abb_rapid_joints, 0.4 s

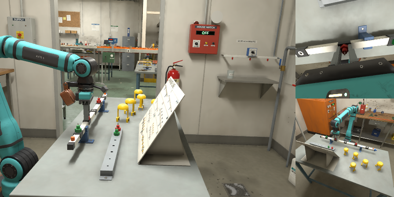R joints 1 -22 123 0 80 164, 427 -7 89, 0 1 -100, 26 -97 0, 22. Camera 865 -1007 446, -16 96 -24, 98 17 4
MoveAbsJ [1.2,-22.2,122.6,0.3,79.5,163.8], vmax, fine, tool0;
g_MoveTo 21.5;

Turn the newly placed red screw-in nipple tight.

MoveAbsJ [1.1,-22.1,122.4,0.3,79.7,163.9], vmax, fine, tool0;
g_MoveTo 36.5;
